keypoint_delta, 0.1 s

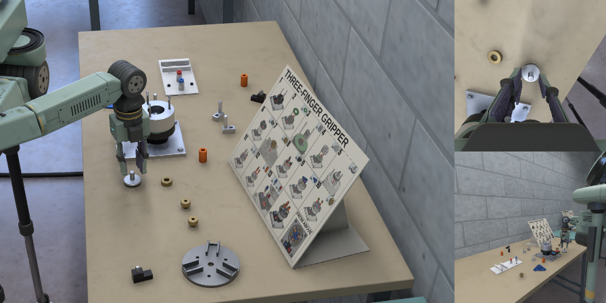R -206 1082 1452, 0 100 0, -89 0 -45, 32. Base. Camera 1139, 1 58 81, 100 -3 0

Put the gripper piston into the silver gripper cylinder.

R499518501 B500500500
